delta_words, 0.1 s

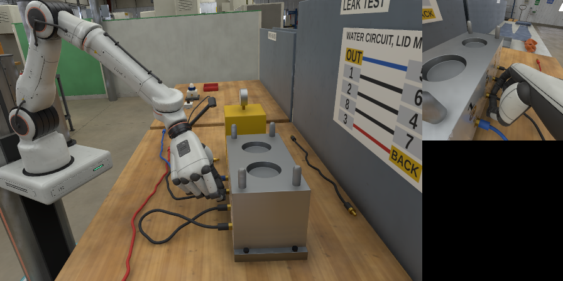R 6 428 646, 48 88 3, -2 4 -100, 0, tips 22 53 154, 26 81 157, 9 64 89, -15 61 80, -31 59 72. Base. Camera 464, -2 38 92, 100 6 0

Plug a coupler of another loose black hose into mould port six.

R left 1 away 1 ccw 3t507530482i507470479m500500500r500500500l501500500 B500500500
